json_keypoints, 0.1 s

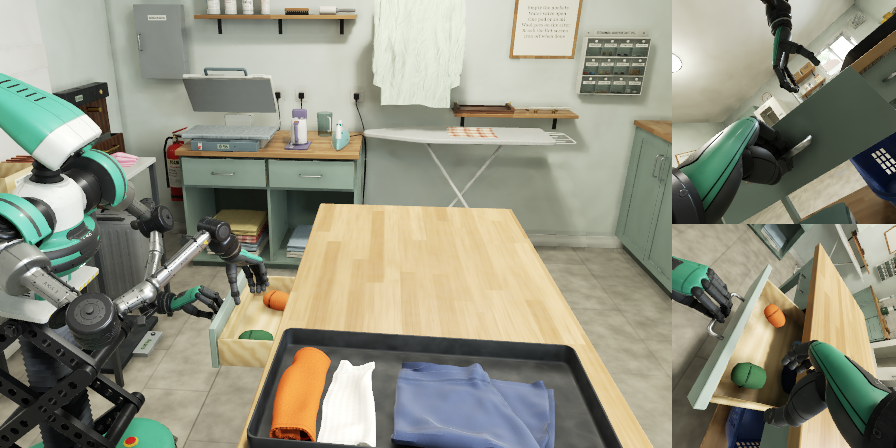R 539 -3 180, 18 -19 -97, 28 95 -14, 72, tips 15 3 125, 21 90 125, 4 91 126, -13 90 122, -27 89 109. L 419 115 43, 84 0 -54, -54 2 -84, 0, tips 16 -42 123, 22 -53 124, 4 -52 124, -12 -55 121, -28 -54 109. Base. Camera 875 -1266 879, -7 93 -37, 100 8 0
{"right": {"points": [518.2, 19.4, 295.9, 526.7, -47.1, 186.2, 552.3, 40.5, 173.7], "thumb": [15.3, 3.2, 124.7], "index": [21.4, 89.9, 125.3], "middle": [3.6, 90.6, 125.7], "ring": [-12.7, 90.3, 121.8], "little": [-27.1, 88.9, 109.2]}, "left": {"points": [318.4, 114.8, 107.6, 414.0, 115.2, 34.4, 424.8, 114.9, 51.3], "thumb": [15.8, -41.7, 123.5], "index": [21.5, -53.2, 124.3], "middle": [3.7, -51.9, 124.2], "ring": [-12.0, -55.2, 121.4], "little": [-27.7, -54.2, 108.8]}, "base": [0.0, 0.0, 0.000]}

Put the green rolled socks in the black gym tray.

{"right": {"points": [518.3, 37.0, 265.2, 533.7, -37.2, 161.4, 551.8, 51.1, 141.9], "thumb": [15.5, 2.9, 124.7], "index": [21.4, 89.6, 125.3], "middle": [3.6, 90.8, 125.7], "ring": [-12.7, 90.4, 121.8], "little": [-28.0, 92.5, 107.7]}, "left": {"points": [316.1, 116.4, 110.0, 411.9, 115.8, 37.0, 422.6, 115.7, 53.9], "thumb": [18.5, -70.3, 108.8], "index": [20.2, -41.3, 119.2], "middle": [4.1, -48.0, 121.8], "ring": [-11.7, -51.2, 119.6], "little": [-28.1, -51.6, 108.3]}, "base": [-0.1, 0.1, 0.000]}
